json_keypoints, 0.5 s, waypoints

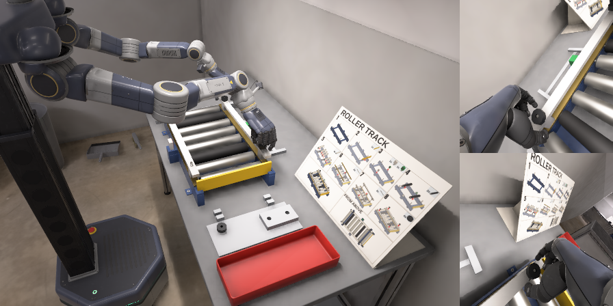R 667 -274 128, 0 0 -100, 48 -88 0, 32, tips 15 14 124, 15 79 125, 6 44 74, -10 40 66, -21 39 59. L 663 111 126, 0 -1 -100, -92 40 0, 32, tips 15 -14 125, 15 -79 126, 6 -43 74, -10 -40 66, -21 -39 59. Base. Camera 233 -1084 794, 28 74 -61, 93 -36 -1
{"right": {"points": [666.6, -274.5, 248.4, 654.0, -251.5, 128.5, 679.1, -297.4, 128.4], "thumb": [14.7, 14.0, 123.8], "index": [14.8, 79.2, 124.9], "middle": [6.0, 43.5, 73.8], "ring": [-9.6, 40.0, 66.0], "little": [-20.9, 39.4, 59.2]}, "left": {"points": [663.6, 111.8, 246.1, 639.2, 121.4, 126.1, 687.1, 100.7, 126.1], "thumb": [14.7, -14.1, 124.5], "index": [14.7, -79.2, 125.7], "middle": [6.3, -43.3, 74.0], "ring": [-9.8, -40.3, 65.8], "little": [-21.4, -38.8, 59.4]}, "base": [0.0, 0.0, 0.000]}

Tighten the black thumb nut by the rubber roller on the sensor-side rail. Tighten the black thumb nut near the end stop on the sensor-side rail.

{"right": {"points": [666.2, -273.4, 248.7, 653.2, -250.4, 128.7, 678.7, -296.6, 128.7], "thumb": [14.8, 13.7, 123.8], "index": [14.8, 79.6, 125.1], "middle": [6.0, 43.3, 73.8], "ring": [-9.7, 40.0, 65.8], "little": [-20.7, 39.5, 59.2]}, "left": {"points": [663.2, 111.4, 245.4, 637.5, 105.7, 125.5, 688.8, 116.0, 125.4], "thumb": [14.8, -14.2, 124.6], "index": [14.8, -79.6, 125.7], "middle": [6.3, -43.5, 73.4], "ring": [-9.8, -40.4, 65.6], "little": [-21.2, -38.8, 59.4]}, "base": [0.4, 0.0, 0.000]}
